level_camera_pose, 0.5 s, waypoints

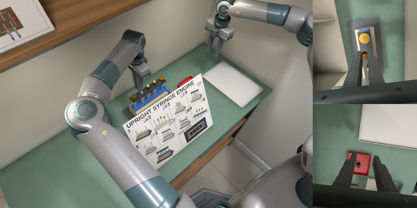R 287 758 830, 0 100 0, 64 0 -77, 38. L -82 761 607, 0 100 -1, -65 1 76, 12. Base. Camera 977, 0 83 56, 100 0 0
R572689458500600500564500423038 L480690402500600499435501576012 B500500500

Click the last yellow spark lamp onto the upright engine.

R572689457499600500564500423038 L483691405500600500435500576000
